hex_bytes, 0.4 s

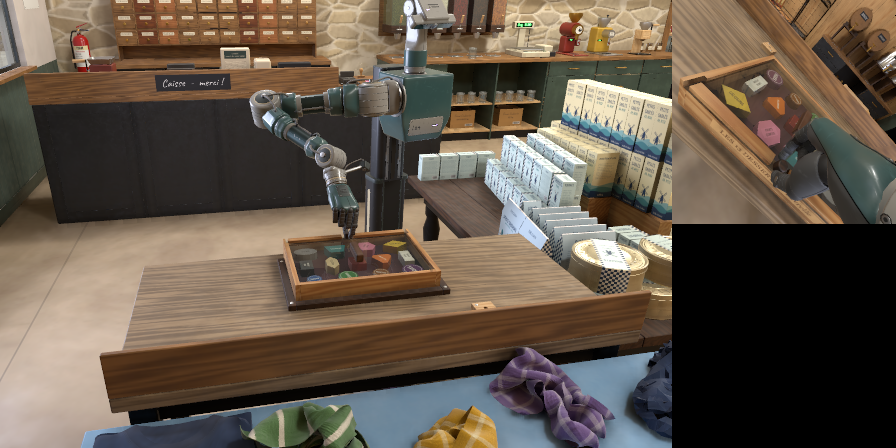R 37 633 1386, -2 100 -6, 37 -5 -93, 8, tips 15 31 124, 16 63 126, 7 45 62, -10 43 56, -22 42 51. Base. Camera 699, 0 40 92, 100 -1 0

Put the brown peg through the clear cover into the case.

7EB81F5F4800800800DE57F87CC8017F28248008007E58798037E48428087E4841800800800
